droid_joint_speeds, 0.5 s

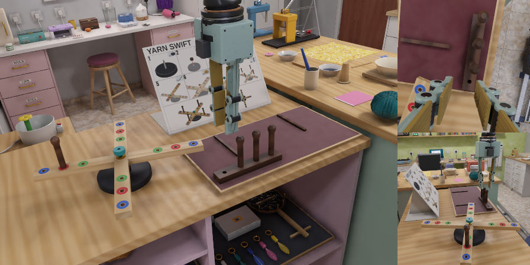R joints -9 33 114 1 33 97, 712 107 170, 1 1 -100, -100 -1 -1, 40. Torso joints 147. Camera 69 482 555, 79 -37 -49, -46 -88 -8

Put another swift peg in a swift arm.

[0.07, 0.07, 0.11, 0.03, -0.19, -0.10, 0.77, 0.000]
